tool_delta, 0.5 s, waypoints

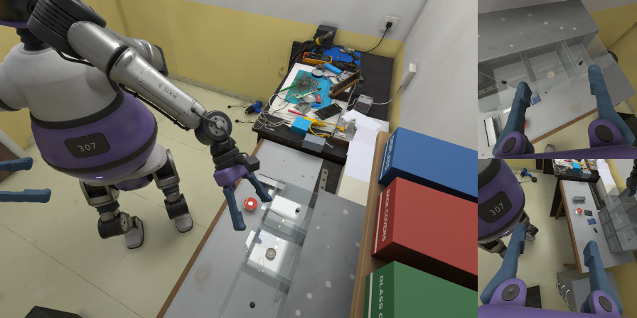R -423 406 271, 54 65 54, 71 -1 -70, 100. L 39 494 245, 44 66 -60, -59 -29 -75, 100. Camera 864, 1 78 63, 100 -1 0

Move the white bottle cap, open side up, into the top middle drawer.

done
